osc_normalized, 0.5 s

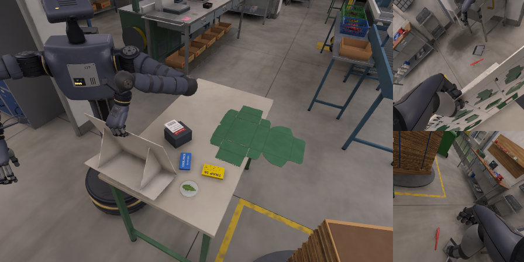R 519 -241 997, 0 0 -100, 99 17 0, 65, tips 15 6 124, 21 87 125, 4 87 126, -13 88 122, -28 89 109. L 436 168 1077, -18 16 -97, -71 66 24, 0, tips 15 -39 124, 21 -52 126, 4 -51 125, -12 -51 122, -28 -52 109. Base. Camera 1169 310 1721, -72 18 -68, 20 98 4

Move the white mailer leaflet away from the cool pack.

[0.000, 0.000, 0.000, 0.000, 0.000, 0.000, -0.37, 0.000, 0.000, 0.000, 0.000, 0.000, 0.000, 0.000, 0.000, 0.000, 0.000, 0.000, 0.000, 0.000, 0.000, 0.000, 0.189, -0.173, -0.121, 0.000, 0.000, 0.000, 0.99, 0.000, 0.000, 0.000, 0.000, 0.000, 0.000, 0.000, 0.000, 0.000, 0.000, 0.000, 0.000, 0.002, 0.008, -0.003, 0.000, 0.000, 0.000]
